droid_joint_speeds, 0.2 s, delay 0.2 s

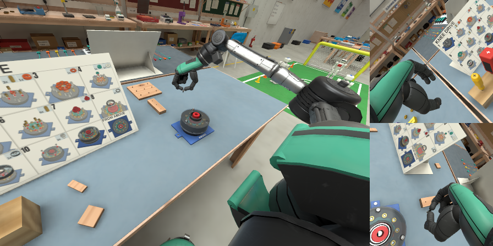R joints 102 83 -81 89 114 -71 -43, 523 -418 954, 1 -1 -100, 69 73 0, 0, tips 18 35 107, 19 54 108, 7 45 65, -10 42 57, -22 41 53. L joints 105 103 -53 124 108 -75 7, 403 348 1120, 17 -6 -98, -92 34 -18, 40, tips 15 -19 125, 23 -75 126, 6 -74 125, -10 -41 66, -21 -39 60. Torso joints 180. Base. Head -42 33. Camera 156 -59 1231, 50 -56 -66, -65 -75 14

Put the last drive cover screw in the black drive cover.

[-0.14, 0.58, -0.21, 0.36, 0.34, -0.08, -0.92, 1.00, 0.000, 0.000, 0.000, 0.000, 0.000, 0.000, 0.000, 0.000, 0.000, 0.000, 0.000, 0.000, 0.000, 0.000, 0.000, 0.02, -0.01, 0.03, -0.01, 0.01, -0.03, 0.01, 0.58, 0.000, 0.000, 0.000, 0.000, 0.000, 0.000, 0.000, 0.000, 0.000, 0.000, 0.000, 0.000, 0.000, 0.000, 0.000, -0.007, 0.000, 0.000, 0.00, 0.00, 0.00]
